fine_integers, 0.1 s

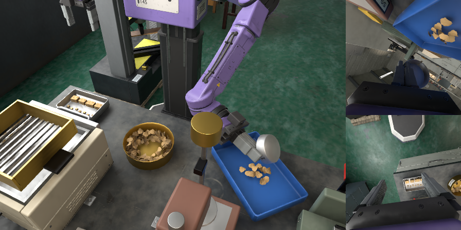R 429 -133 246, 0 0 -100, 0 100 0, 94. L 647 543 122, 43 88 -20, -87 35 -35, 6. Camera 1101 538 668, -64 -32 -70, -42 91 -3
42892,-13301,24649,6,31400,9,9400,64694,54326,12197,-12134,13329,5456,615

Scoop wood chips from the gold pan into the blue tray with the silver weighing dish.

42881,-13301,24644,5,31404,19,9400,64817,54034,13248,-11517,12854,8003,4
